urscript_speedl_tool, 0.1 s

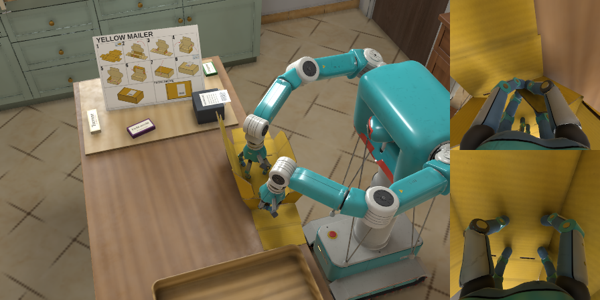R 83 1314 1123, 0 100 1, -88 -1 47, 69, tips 0 -41 123, 41 0 123, 0 41 123, -43 0 123. L 113 1288 935, -19 97 13, -73 -6 -68, 0, tips 0 6 122, 8 0 123, 0 -7 123, -8 0 123. Base. Camera 1329, -1 73 68, 100 2 0

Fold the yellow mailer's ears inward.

speedl(in_tool([-0.005, -0.002, 0.003, -0.01, 0.02, -0.22]), a=5) # right
rq_move(114) # right
set_thumb([0.000, 0.000, 0.000]) # right
set_index([-0.010, 0.000, -0.004]) # right
set_middle([0.000, 0.000, 0.000]) # right
set_ring([0.000, 0.000, 0.000]) # right
speedl(in_tool([0.014, -0.039, -0.006, -0.19, 0.05, -0.38]), a=5) # left
rq_move(255) # left
set_thumb([0.000, 0.000, 0.000]) # left
set_index([0.000, 0.000, 0.000]) # left
set_middle([0.000, 0.000, 0.000]) # left
set_ring([0.000, 0.000, 0.000]) # left
set_base([0.000, 0.000, 0.00])
